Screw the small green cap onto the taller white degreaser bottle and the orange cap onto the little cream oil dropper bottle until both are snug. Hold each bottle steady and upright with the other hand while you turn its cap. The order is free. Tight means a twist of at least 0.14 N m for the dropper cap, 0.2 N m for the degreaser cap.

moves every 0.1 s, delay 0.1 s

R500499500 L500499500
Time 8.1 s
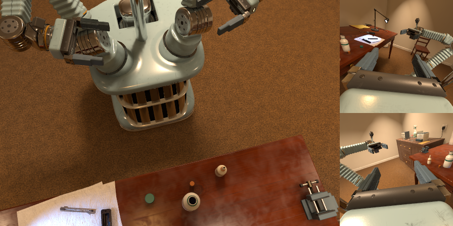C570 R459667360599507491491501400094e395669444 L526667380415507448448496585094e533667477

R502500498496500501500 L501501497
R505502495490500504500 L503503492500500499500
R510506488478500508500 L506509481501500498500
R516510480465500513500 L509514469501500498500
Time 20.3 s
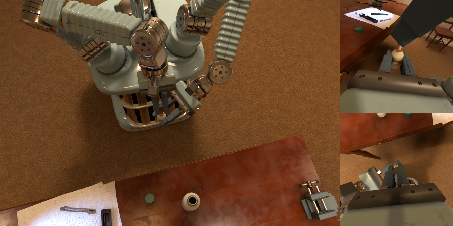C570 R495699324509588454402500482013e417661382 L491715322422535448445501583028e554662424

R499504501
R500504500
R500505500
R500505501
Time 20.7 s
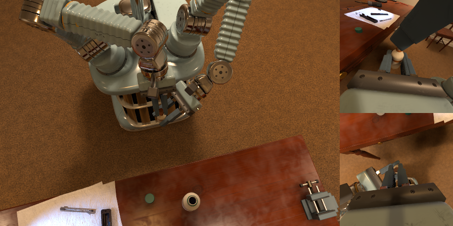C570 R495701324509588454402500482013e417661382 L491715322422535448444501583028e554662424

R500498501
hold
hold
hold
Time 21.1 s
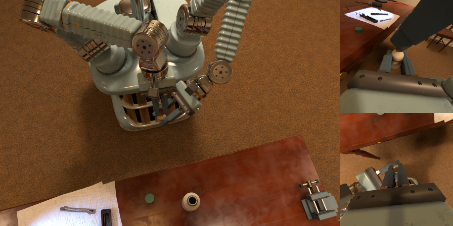C570 R495701324509588454402500482013e417661382 L491715322422535448444501583028e554662424

R499499501
hold
R499499501500500500512
L500499500
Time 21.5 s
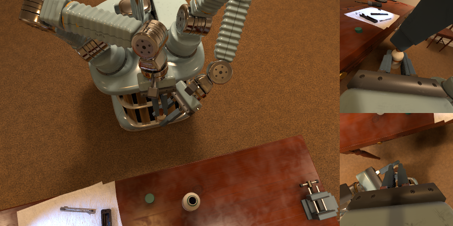C570 R494701324509588454402500482015e417661382 L491715322422535448445501583028e554662424

hold
hold
hold
R500499500502500501500
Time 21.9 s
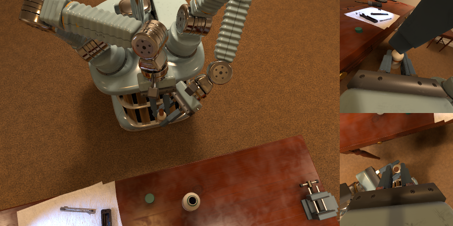C570 R494701324509588454402500482025e417661382 L491715322422535448445501583028e554662424

R500500501506499501500
R499501501513499502500
R499502502519500503500
R500503502523500505500
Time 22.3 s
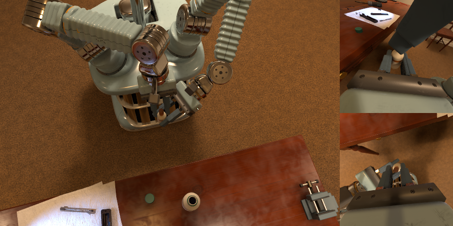C570 R494702324507593465402501481025e418662379 L491715322422535448444501583028e554662424

R500503502524500505500
R499501502520500504500
R499500502514500502496
R499499502508500501500
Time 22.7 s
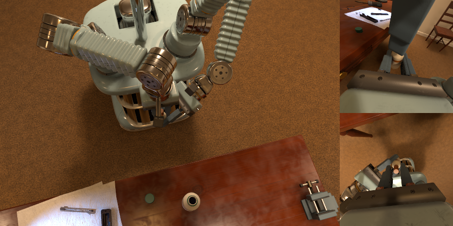C570 R494703324501600495402500481024e427667367 L491715322422535448444501583028e554662424

R499499501503500501479
hold
hold
hold
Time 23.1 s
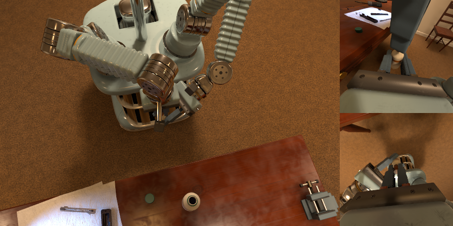C570 R494703325501600499402500481013e429669365 L491715322422535448445501583028e554662424

hold
hold
R499499500500515500500
R499499500500532500500
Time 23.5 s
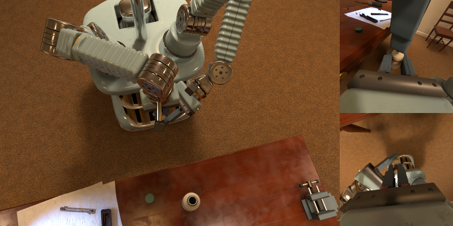C570 R494703324501600499402500482013e429669365 L491715322422535448445501583028e554662424

R499499501500547500500
R500499501500555500500
R500499501500559500500
R500499500500559500500
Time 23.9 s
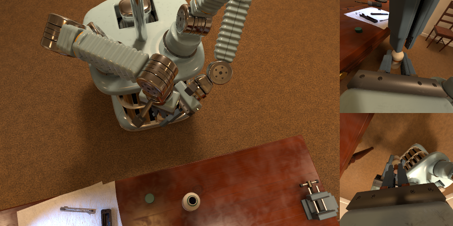C570 R494703324501600500417501556013e431667368 L491715322422535448445501583028e554662424

R499499501500560500500
R499499501500560500500
R499499501500560500500
R499499501500560500500
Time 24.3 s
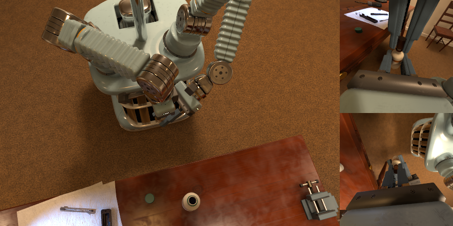C570 R494703324501600500476501597013e432666370 L491715322422534448445501583028e554662424

R499499501500560500500
R499499501500560500500
R499500501500559500500
R499500501500559500500
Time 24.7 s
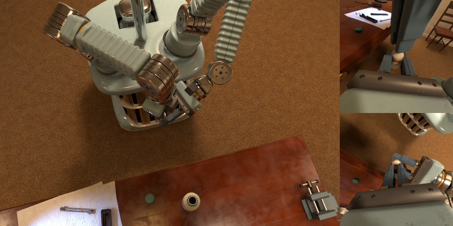C570 R494703324501600499565500576013e433665373 L491715322422534448445501583028e554662424

R499499501501560500500
R499499501501560500500
R499499501500560500500
R499499501500560500500
